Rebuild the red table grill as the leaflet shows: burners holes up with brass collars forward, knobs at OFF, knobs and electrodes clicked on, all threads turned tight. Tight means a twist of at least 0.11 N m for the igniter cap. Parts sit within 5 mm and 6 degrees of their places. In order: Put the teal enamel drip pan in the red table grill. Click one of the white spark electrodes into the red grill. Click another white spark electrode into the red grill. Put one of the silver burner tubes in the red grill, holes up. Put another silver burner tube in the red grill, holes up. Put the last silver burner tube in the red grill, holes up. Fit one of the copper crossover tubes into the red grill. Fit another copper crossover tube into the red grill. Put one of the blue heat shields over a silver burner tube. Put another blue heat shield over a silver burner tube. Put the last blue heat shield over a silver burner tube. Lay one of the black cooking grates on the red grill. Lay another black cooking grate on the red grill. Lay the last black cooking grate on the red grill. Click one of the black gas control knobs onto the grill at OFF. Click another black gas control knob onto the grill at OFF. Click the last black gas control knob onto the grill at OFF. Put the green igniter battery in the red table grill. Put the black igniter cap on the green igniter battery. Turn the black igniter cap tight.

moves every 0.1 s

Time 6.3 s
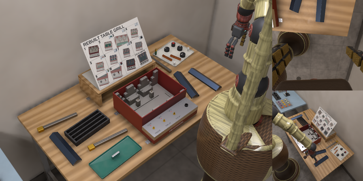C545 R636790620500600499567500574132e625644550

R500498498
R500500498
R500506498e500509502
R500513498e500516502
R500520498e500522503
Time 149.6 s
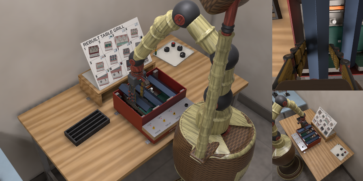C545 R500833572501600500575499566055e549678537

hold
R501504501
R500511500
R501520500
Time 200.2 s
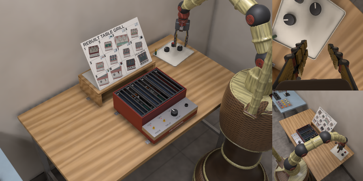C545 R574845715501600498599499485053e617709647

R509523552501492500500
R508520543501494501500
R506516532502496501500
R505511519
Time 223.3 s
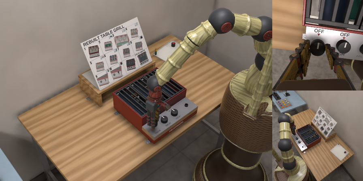C545 R522843537501600501562499578038e591696554

R501507499
hold
hold
hold
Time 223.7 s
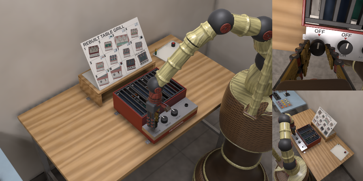C545 R522845537501600500562499578038e590697553

hold
hold
R502498502
hold
hold
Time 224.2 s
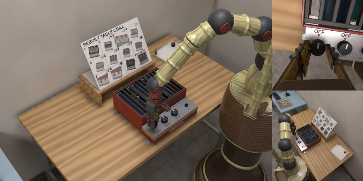C545 R522845537501600500562499578038e590697554

hold
R502500500
R501501500500499500500
R501503501
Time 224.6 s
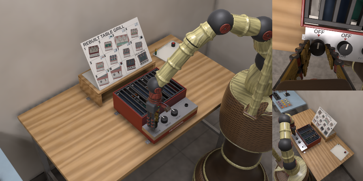C545 R522846537501600500562499579038e590697554

R501505501
R502505500
R502503500
R502501500
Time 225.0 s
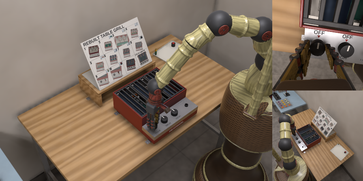C545 R522848537501600500562499579038e588699553

R501500500
hold
hold
R501502500
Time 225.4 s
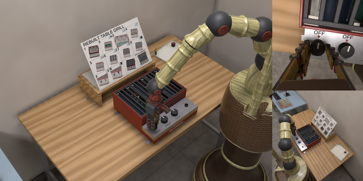C545 R522849537501600500562499579038e588699553

R501505501
R501506501
R501504500500499500500
R501503500
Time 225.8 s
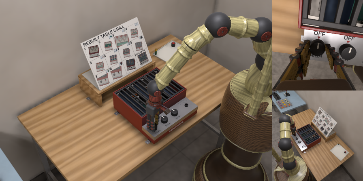C545 R522851537501600500561499579038e587701553

R501505500
R501506501
R501507501
R501508501
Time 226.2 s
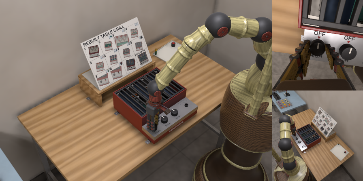C545 R522851537501600500561500579038e587701553

R501508501
hold
R501509501
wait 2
R501505501
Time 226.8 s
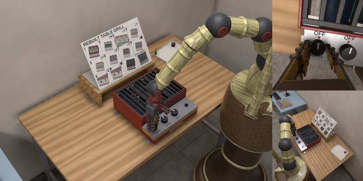C545 R522851537501600500561500579038e586702553

R501501501
R501499501
R501498501
R501497501
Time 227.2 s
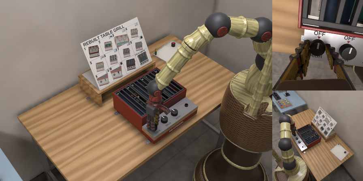C545 R522851537501600500561500579038e587701553

hold
hold
R501497501501500500510
R501497501501500500509
hold
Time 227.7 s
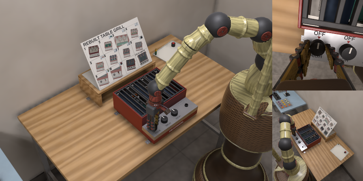C545 R522851537501600500561500579038e587700553

hold
hold
hold
R502494499
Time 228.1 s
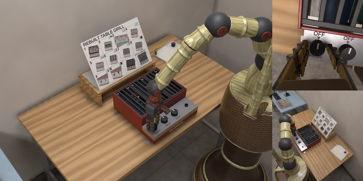C545 R522851538501600500561499579047e587700553

R502486500
R502473504500500500480
R503461513499499500500
R507458527499498500500
